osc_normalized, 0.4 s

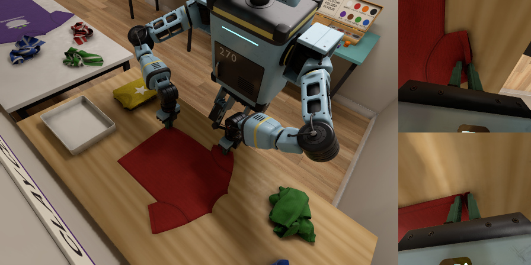R 379 -129 14, 0 0 -100, -100 -1 0, 15. L 283 170 14, -1 -1 -100, -100 0 1, 14. Base. Camera 836 406 844, -50 -37 -78, -69 72 10

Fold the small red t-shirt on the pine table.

[-0.001, 0.000, 0.000, -0.004, -0.007, 0.000, 0.80, -0.004, -0.003, -0.005, 0.000, 0.000, 0.000, 0.81, 0.000, 0.000, 0.000]
